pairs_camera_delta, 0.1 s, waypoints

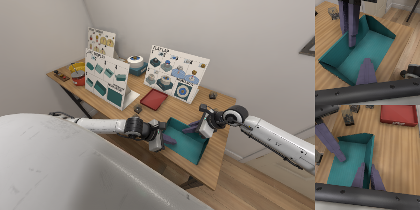R 158 133 576, -43 37 82, 55 -62 57, 18. L 83 193 547, 65 43 62, 12 75 -65, 0. Base. Head 29 49. Camera 1357, 0 -66 -75

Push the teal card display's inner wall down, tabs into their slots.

R: position x=+2 y=-1 z=+4 rotation rx=+1.1 ry=+0.5 rz=-0.5 grip=-8 | L: position x=-2 y=+6 z=+7 rotation rx=-0.4 ry=-1.1 rz=+0.6 | base forward=+0 left=+0 turn_left=+0.0
